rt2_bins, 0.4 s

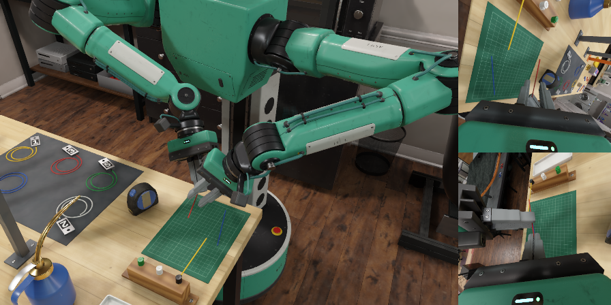R 456 268 99, 43 60 -68, 40 -80 -45, 1. L 492 292 108, 29 -57 -77, 34 -69 64, 20. Camera 930 705 697, -63 -48 -61, -61 79 2

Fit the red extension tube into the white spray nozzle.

0 134 131 124 123 125 121 254 113 161 156 128 128 128 208
